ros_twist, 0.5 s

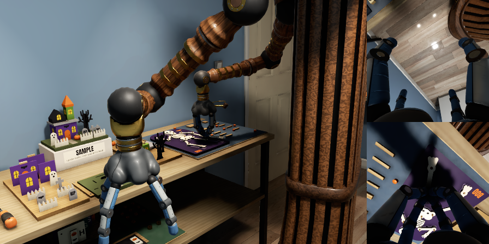R 500 -260 61, -1 -6 -100, 41 91 -6, 4, tips 0 -13 177, 13 3 178, 0 11 176, -12 0 177. L 217 618 127, 0 0 -100, 0 -100 0, 195, tips 0 110 179, 110 0 179, 0 -110 179, -110 0 179. Base. Camera -286 1164 559, 52 -81 -26, -85 -53 -4

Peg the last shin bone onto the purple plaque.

right_twist: {linear: {x: -0.001, y: 0.000, z: -0.029}, angular: {x: 0.00, y: 0.00, z: 0.00}}
right_gripper: {position: 0.000}
right_thumb: {thumb_x: 0.000, thumb_y: 0.000, thumb_z: 0.000}
right_index: {index_x: 0.000, index_y: 0.000, index_z: 0.000}
right_middle: {middle_x: 0.000, middle_y: 0.000, middle_z: 0.000}
right_ring: {ring_x: 0.000, ring_y: 0.000, ring_z: 0.000}
left_twist: {linear: {x: 0.000, y: 0.000, z: 0.000}, angular: {x: 0.00, y: 0.00, z: 0.00}}
left_gripper: {position: 0.195}
left_thumb: {thumb_x: 0.000, thumb_y: 0.000, thumb_z: 0.000}
left_index: {index_x: 0.000, index_y: 0.000, index_z: 0.000}
left_middle: {middle_x: 0.000, middle_y: 0.000, middle_z: 0.000}
left_ring: {ring_x: 0.000, ring_y: 0.000, ring_z: 0.000}
cmd_vel: {linear: {x: 0.000, y: 0.000}, angular: {z: 0.000}}
